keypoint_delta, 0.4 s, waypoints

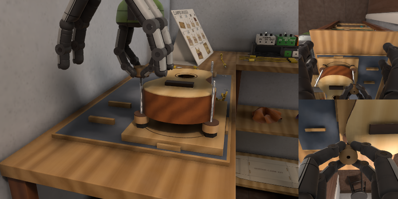R -18 131 548, 0 100 0, 96 0 -30, 7, tips 19 -11 146, 18 12 147, -18 12 146, -18 -11 146. L -48 73 361, 0 100 0, -95 0 30, 126, tips 18 71 147, 18 -71 147, -18 -71 147, -18 71 147. Base. Camera 293, 0 34 94, 100 0 0

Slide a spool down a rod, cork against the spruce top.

R499502501507501497494501501t499505498i502491497m502492497r502508497 L500500500504500498496500501t500500500i500500500m500500500r500499500 B500500500
